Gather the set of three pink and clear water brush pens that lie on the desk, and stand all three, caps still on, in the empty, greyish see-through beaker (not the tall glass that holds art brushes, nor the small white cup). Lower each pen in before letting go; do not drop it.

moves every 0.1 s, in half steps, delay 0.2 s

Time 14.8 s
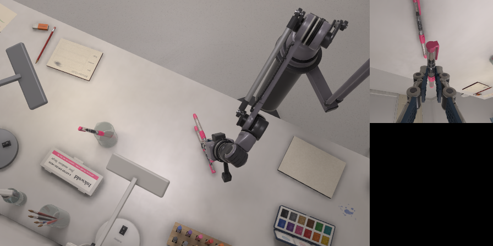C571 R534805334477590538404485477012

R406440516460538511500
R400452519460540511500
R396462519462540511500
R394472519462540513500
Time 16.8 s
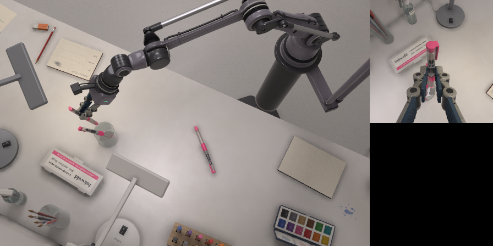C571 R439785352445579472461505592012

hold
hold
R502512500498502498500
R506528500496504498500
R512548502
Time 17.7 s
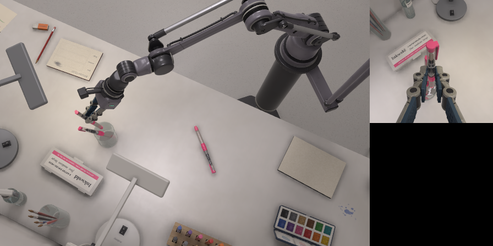C571 R442797353444578472463507593012

R514552502
R510540502
R508528502
R504520502
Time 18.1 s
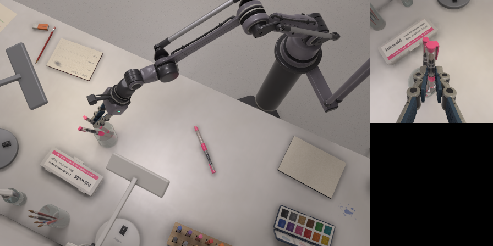C571 R445810353444578472463507593012

R502512502
R502506500
hold
R500500500
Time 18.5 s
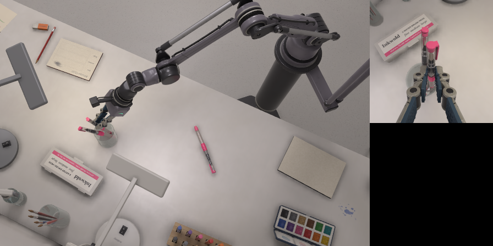C571 R446813354445578472463507593012

hold
R500500500500500500522
R500500500
hold
hold
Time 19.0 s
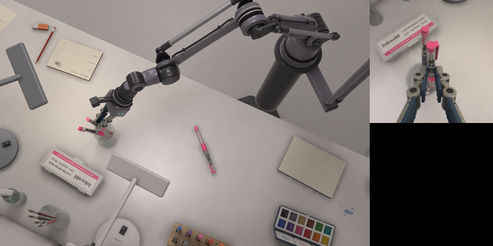C571 R446814354445579472463507593015

R502498500
R510486504
R524474505
R552468503506492498500
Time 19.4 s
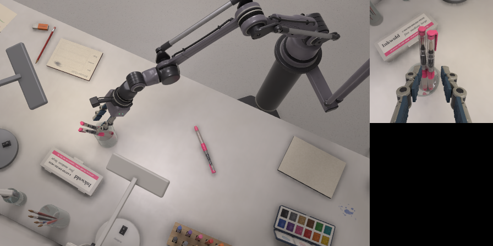C571 R446813354445579472463507593034

R578468496516484494500
R590480490528470489500
R594496482540458487500
R591508478546452485500
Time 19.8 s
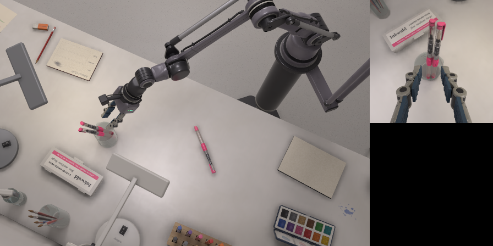C571 R457807354448581473458503591034

R591514474546450483500
R589516474546450483500
R589514472548450485500
R589514472548450485500
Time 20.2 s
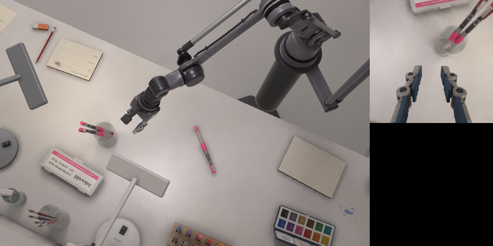C571 R477808350464592485430484570034

R591516474546452483500
R591516474546452483500
R591516474548454483500
R591518474548456483500
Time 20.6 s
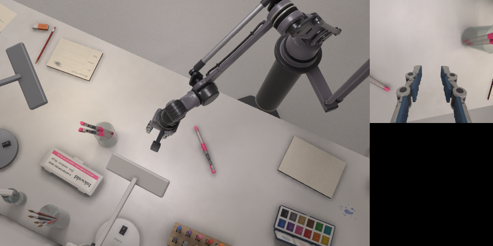C571 R496811344476597507409475532034

R591520474546458483500
R591524474546458485500
R589528474546462485500
R587534474538470487500
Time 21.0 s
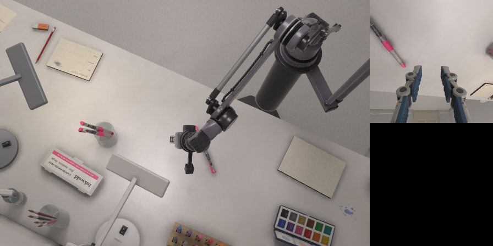C571 R516815338481592533402483492034

R579538476528478489500
R560534482516488494500
R540526489
R518516496502500498500
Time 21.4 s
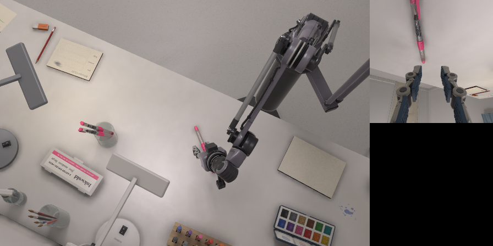C571 R535821333479582553406497466034

R506506498
hold
hold
R498514500
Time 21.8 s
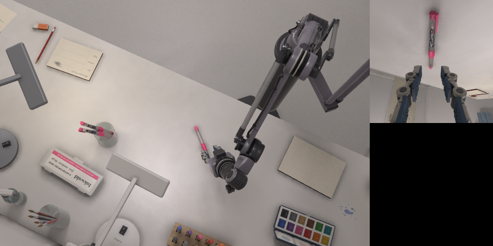C571 R540825332479581555407500464034

R498530500
R500548500
R500558502
R500552500
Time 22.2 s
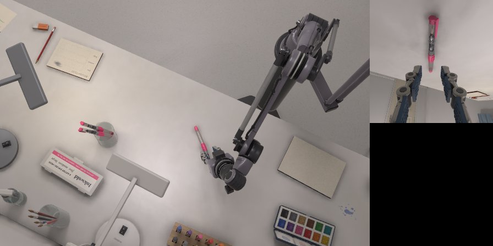C571 R540829332479581555407500464034

R500538500
R500524500
R500516500
hold
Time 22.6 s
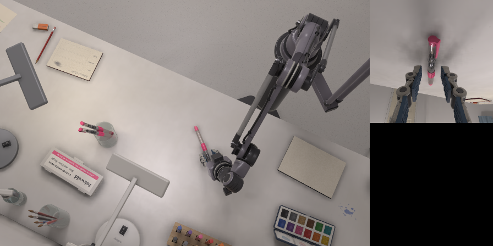C571 R540840332479581555407500464034

hold
hold
R500500500500502500466
hold
R500500500500500500500
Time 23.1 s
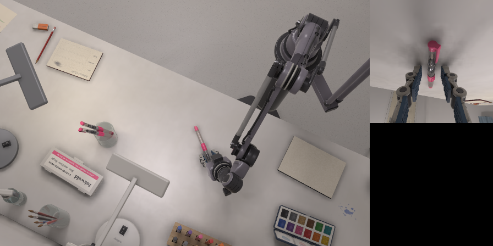C571 R540841332479581555407500464034

hold
hold
hold
R498490500
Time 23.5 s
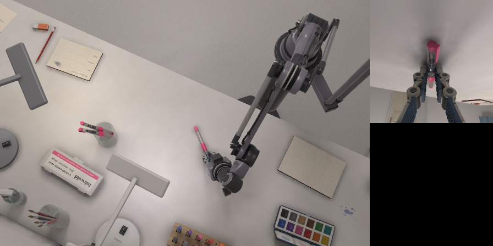C571 R540841332479581555406500465012

R494472500
R488446502498502502500
R480420503494504504500
R474402503486512510500
R468396503474524519500
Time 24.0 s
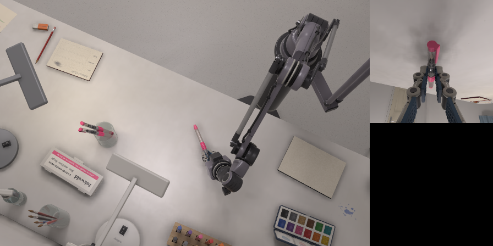C571 R538835332479581555406500465012

R458398505467532525500
R448404505461534527500
R440412506459536527500
R430418508459540525500
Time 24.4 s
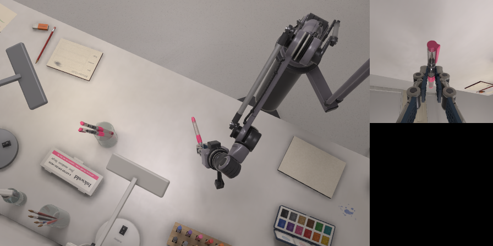C571 R531813332477587544403483482012

R420428510459540525500
R412438510459540525500
R406448510459542525500
R400458513457542523500
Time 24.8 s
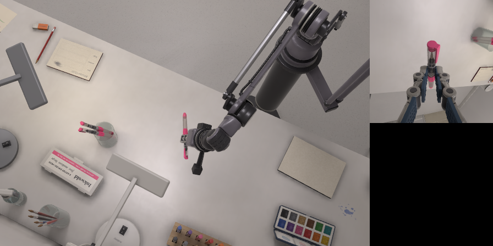C571 R517795334470592524408465518012

R396468513455540523500
R394474513455542523500
R396480513457542521500
R398484513458538519500
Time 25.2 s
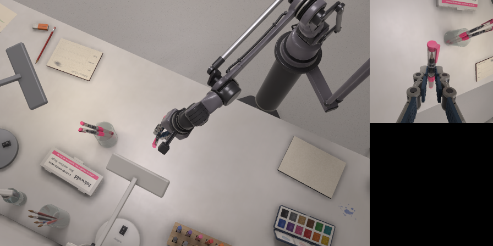C571 R496786337459591506426463556012

R414490510464532517500
R438494508474522513500
R464498505484514508500
hold
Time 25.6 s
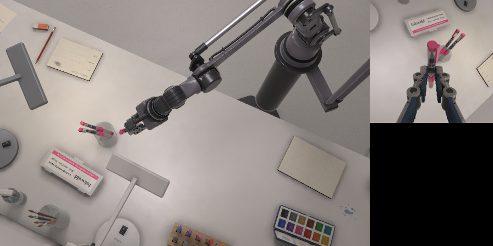C571 R475782339447584493451476584012

hold
hold
hold
R486500500494504502500
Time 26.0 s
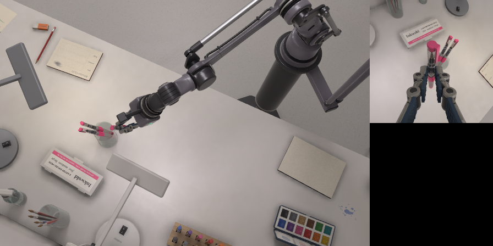C571 R470781340443582490457480588012

R468500503486512504500
R448500507478518509500
R436500510472522511500
R428506510474520511500
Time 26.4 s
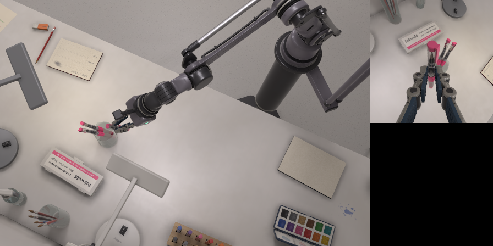C571 R466781340441580488463486592012

R428514510478516509500
R438528510486512506500
R452542509492506504500
R478558505
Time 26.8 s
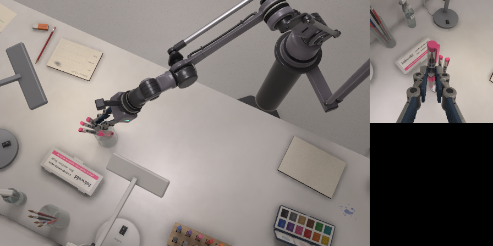C571 R450783343433573484476500597012

R500570504
R512574502
R514570502
R512562502
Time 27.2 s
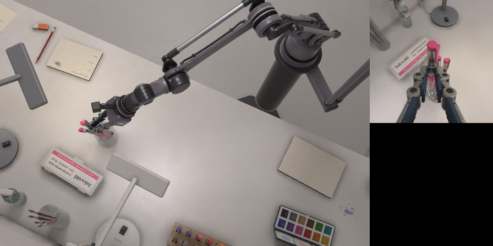C571 R447797344432571483478502597012

R510552502
R508538502
R506528500
R504520500
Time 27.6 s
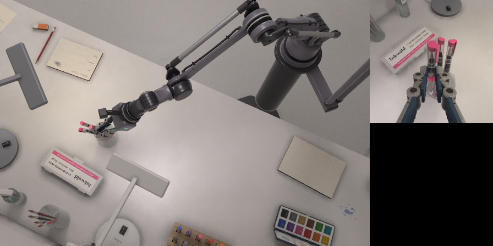C571 R449809344432571483478502597012

R502514500
hold
hold
hold
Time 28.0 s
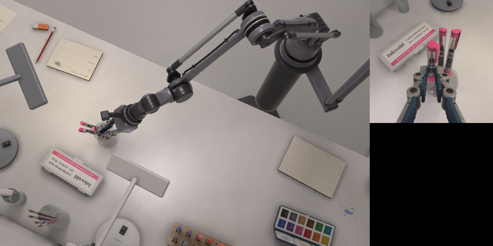C571 R450813344432572483478502597012

R500500500500502500520
hold
R500500500500500500500
hold
hold
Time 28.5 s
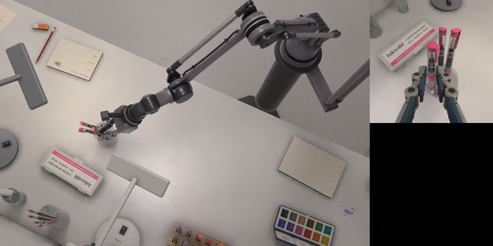C571 R450813344432572484479502598025

hold
R506494502
R514482504
R526462505
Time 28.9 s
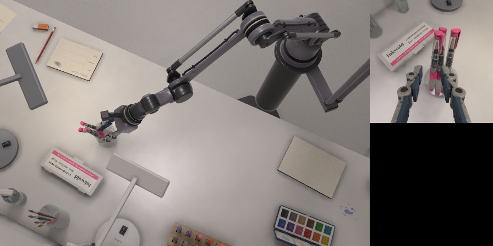C571 R450813344432572484478502598032

R540442509
R550428513
R554418513
R550416511
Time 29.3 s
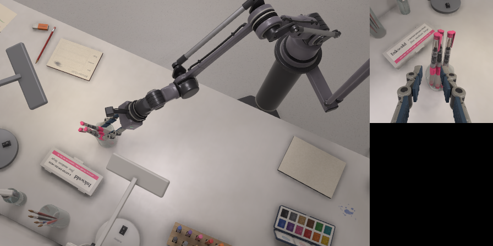C571 R455806345432572483478502598032

R546418511
R536430509
R526450507
R514472504
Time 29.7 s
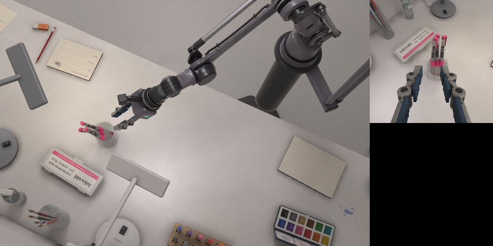C571 R466788348432572484478502598032

hold
R500498500
hold
hold
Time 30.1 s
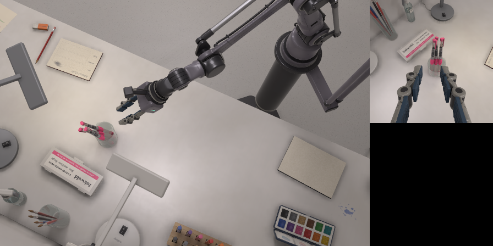C571 R470781349432572484478502598032

hold
hold
hold
hold
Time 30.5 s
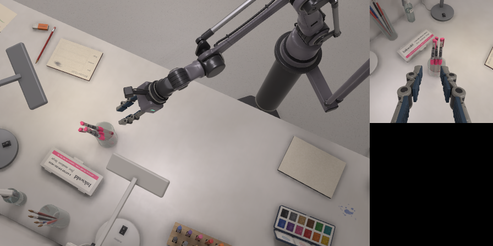C571 R470780349432572484478502598032

hold
hold
hold
hold
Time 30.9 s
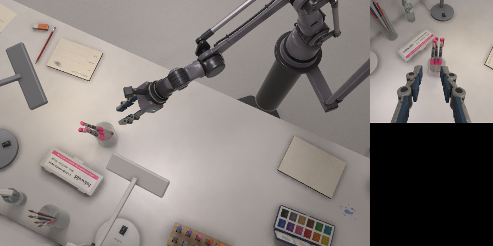C571 R470781349432572484478502598032

done
